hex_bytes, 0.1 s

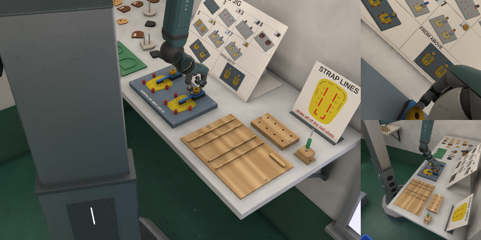R 72 946 1201, 0 100 0, 83 0 56, 11, tips 15 28 124, 15 64 126, 6 44 63. Base. Camera 1823, 1 67 74, 100 -2 0

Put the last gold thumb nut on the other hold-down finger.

800800800800800800FFF800800800800800800800800800800800800
